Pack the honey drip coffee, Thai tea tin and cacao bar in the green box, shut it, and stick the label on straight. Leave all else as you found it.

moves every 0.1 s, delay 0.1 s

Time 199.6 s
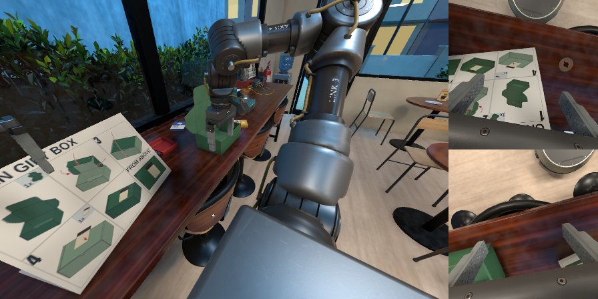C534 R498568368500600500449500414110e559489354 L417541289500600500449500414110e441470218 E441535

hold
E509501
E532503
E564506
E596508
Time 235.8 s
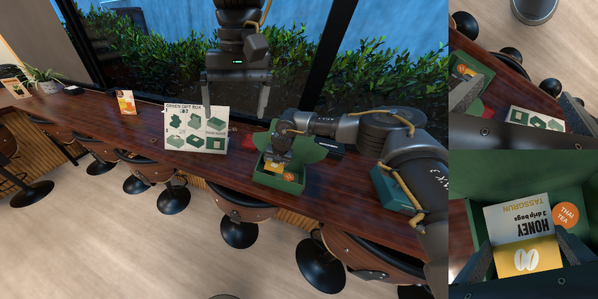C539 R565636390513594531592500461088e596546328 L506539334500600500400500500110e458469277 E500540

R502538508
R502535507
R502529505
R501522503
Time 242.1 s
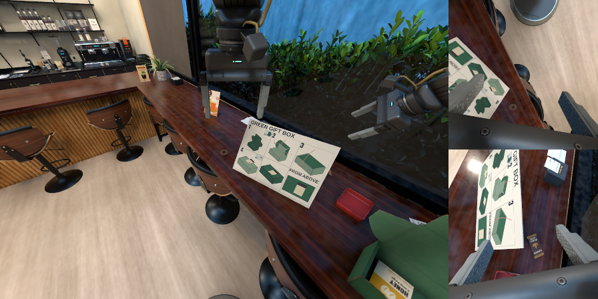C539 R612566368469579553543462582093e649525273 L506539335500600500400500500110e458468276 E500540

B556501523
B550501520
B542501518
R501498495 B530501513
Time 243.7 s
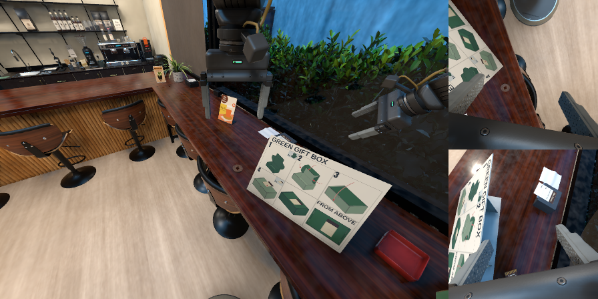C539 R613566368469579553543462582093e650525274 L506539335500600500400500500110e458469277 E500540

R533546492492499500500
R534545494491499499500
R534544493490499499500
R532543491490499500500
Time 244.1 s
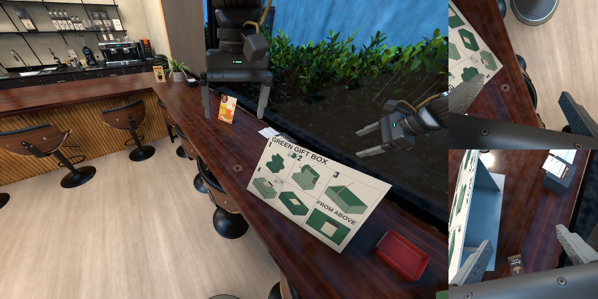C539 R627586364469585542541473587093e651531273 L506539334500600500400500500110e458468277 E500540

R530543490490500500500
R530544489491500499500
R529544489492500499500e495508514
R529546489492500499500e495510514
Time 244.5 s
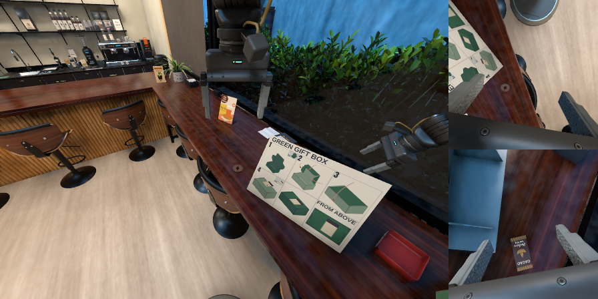C539 R641605360469590529540485590093e650536278 L506539334500600500400500500110e458468277 E500540

R527546488493500500500e494515516
R526546487494500500500e494517515
R523543487495500499500
R520541487495500499500
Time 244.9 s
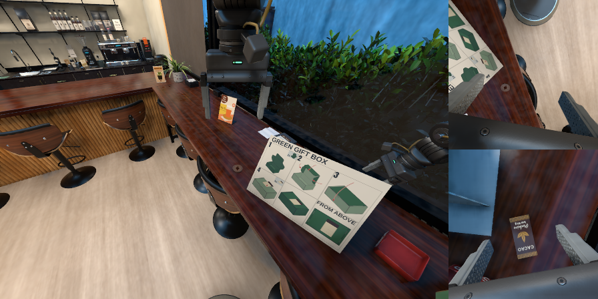C539 R652625355468593519540495591093e647541285 L506539334500600500400500500110e458468277 E500540

R517537487496500500500
R515531489497500500500
R509517494
hold
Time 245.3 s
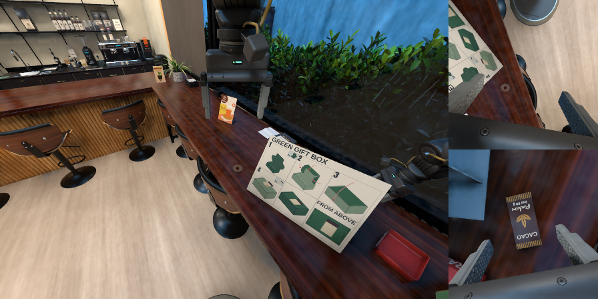C539 R659640350468594514540500592093e645550290 L506539334500600500400500500110e458468277 E500540

hold
hold
R499500500
R499503501
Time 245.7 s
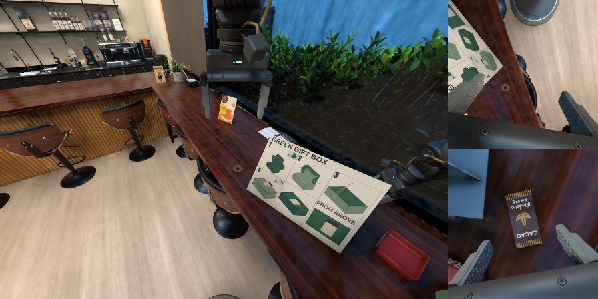C539 R660640350469594514540500592093e645551290 L506539334500600500400500500110e458468277 E500540

R494516503
R489530505
R487536506
R488533506
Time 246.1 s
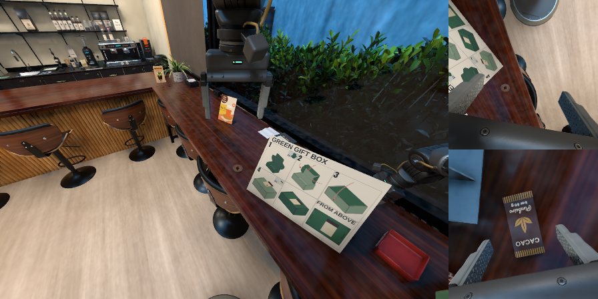C539 R656649351469594514540500592093e644555292 L506539334500600500400500500110e458468277 E500540

R490525504
R494518502500500500497
R497508501
hold
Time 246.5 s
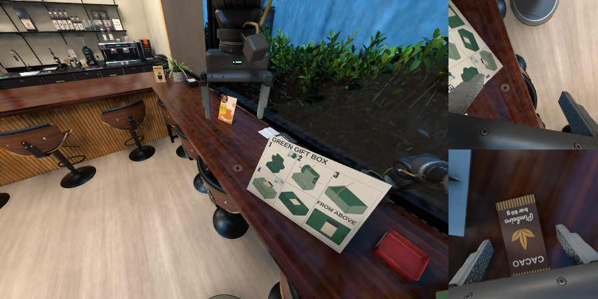C539 R653659353468594513540500592093e641562294 L506539334500600500400500500110e458468277 E500540

R500499499500500500497
hold
R500500500500500499497
hold
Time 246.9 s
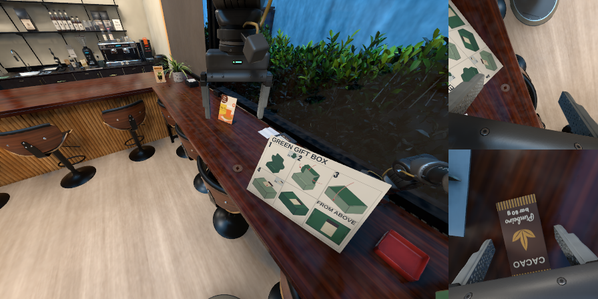C539 R653659353468594513540500592088e641563295 L506539334500600500400500500110e458468277 E500540

R500500500500500500497
R500499500
R499499500500500500497
hold
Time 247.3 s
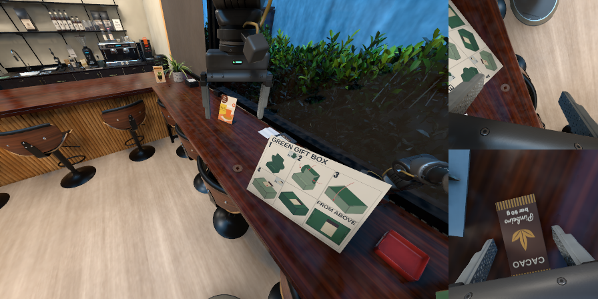C539 R653659353469594513540500592079e641563295 L506539334500600500400500500110e458468277 E500540

R500500500500500500497
hold
R500500500500500500497
hold
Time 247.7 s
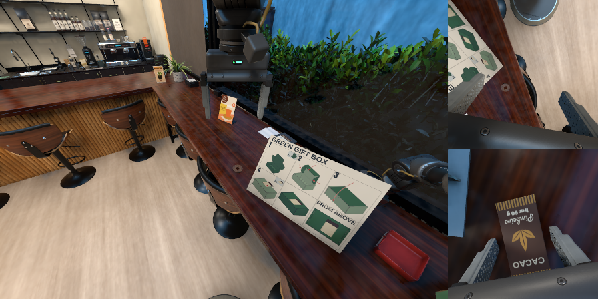C539 R653659353469594513540500592073e641563295 L506539334500600500400500500110e458468277 E500540

R500500500500500500497
hold
R499499499500500500497
hold
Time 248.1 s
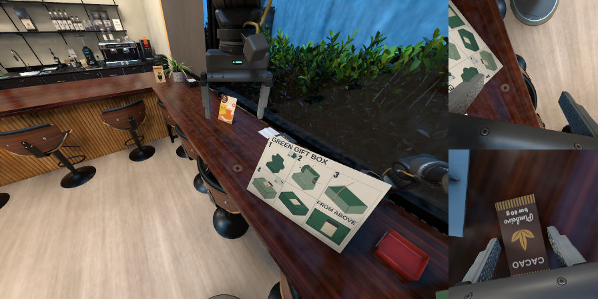C539 R653659353469594513540500592070e641563295 L506539334500600500400500500110e458468277 E500540

R500500500500500500497
hold
R500500500500500500497
hold
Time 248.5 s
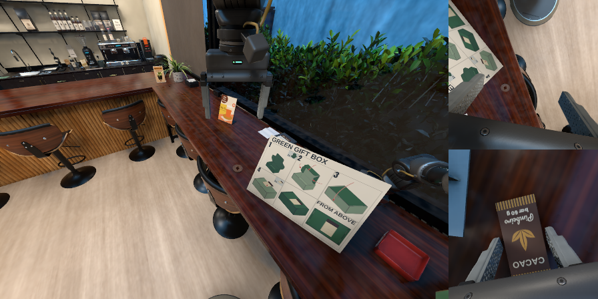C539 R653659353469594513540500592064e641563295 L506539334500600500400500500110e458468277 E500540

R499499500500500500497
hold
R500500500500500500497
hold
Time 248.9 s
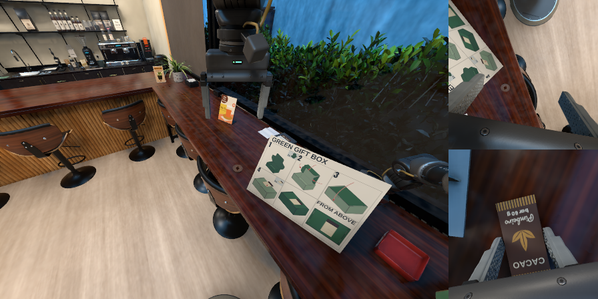C539 R653659353469594513540500592055e641563295 L506539334500600500400500500110e458468277 E500540

R500500500500500500497
hold
R500500500500500500497
R500500500500500500497
R500500500500500500497
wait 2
R500481500 L488513516502483495460
R499462501500502499500 L476527532503466490460
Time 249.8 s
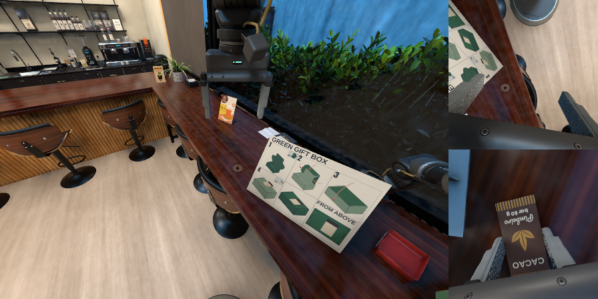C539 R653659353469594513540500592055e641563295 L506540335501600500400501497110e458468277 E500540

R495450504499512497500 L469534539503459486460e448515541
R488447509500523496500 L469535540503458485467e443524545
R484446516503529497500 L471535540502458485500e445530543
R482449522506531499500 L475534539501459485500
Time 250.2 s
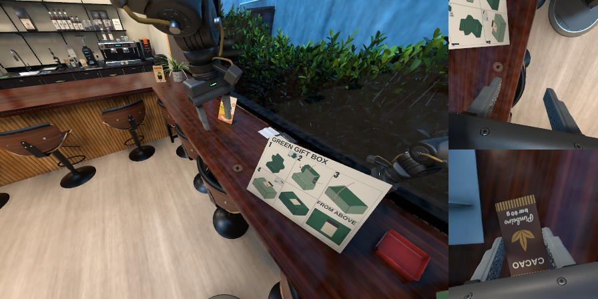C539 R651637355477595521560497580055e648550286 L494554352518598510422520441059e439475292 E500540

R480453527508529501500 L479534539501461483500
R478455529509526503500 L480536540500461482500
R473456530509524505500 L477537541499461480500
R469457530507523506500 L475536540499462479500
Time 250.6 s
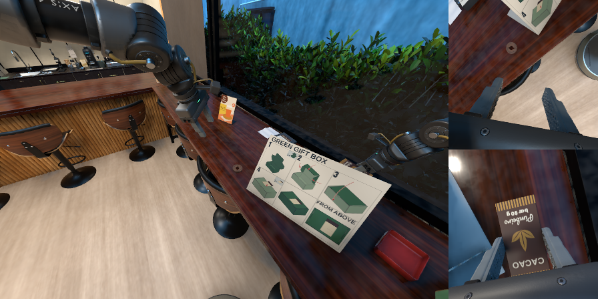C539 R641617367488591539588491548055e650545279 L484569369532592524474533409059e418489307 E500540

R467457527505522506500 L474537539498462478500
R467457523503521506500 L474536537497464476500
R468458519500522505500e482476525 L474536535496465474500e462548510
R467458518498522505500e475471530 L473536534495467474500
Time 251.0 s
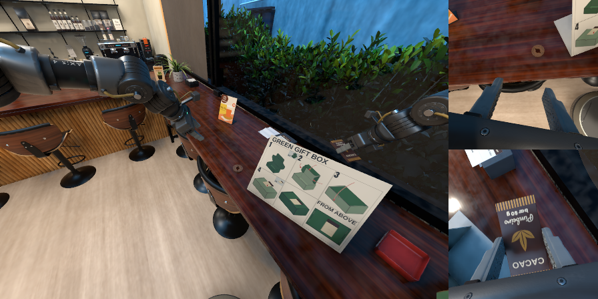C539 R628599378495587548599497516055e648539284 L474585385543580541537527411059e402508315 E500540

R465458516497521504500e469467532 L473533530495471475500
R465459513495521503500e462458531 L475528525496476477500
R466460510493521502500e454450529 L484515514498486486500
R468462507493520501500e448450525 L494505504500495495500
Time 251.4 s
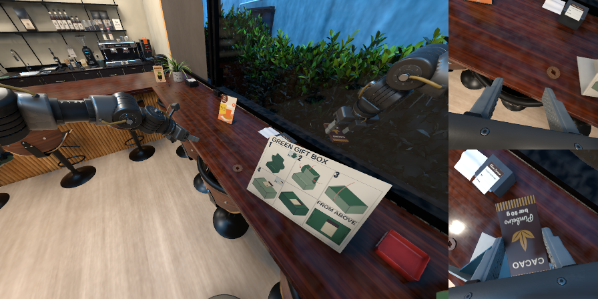C539 R613581385504590543599503484055e635524297 L463599397549568554573501432059e389528316 E500540

R473466503493517500500e447456521 L501499500
R480472501493514499500e451466516
R488483501496509499500e468480510
R496495501e489494503
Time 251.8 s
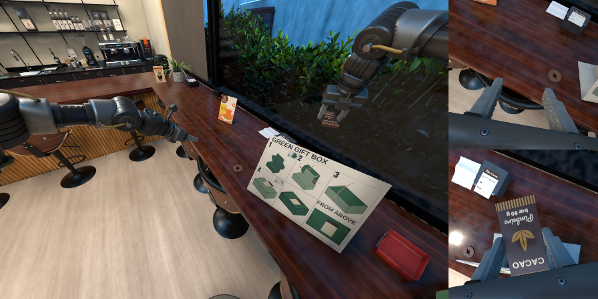C539 R602567387514594532592500461055e613506307 L463598397550567555574500433059e387531317 E500540

Re498499500
hold
hold
hold
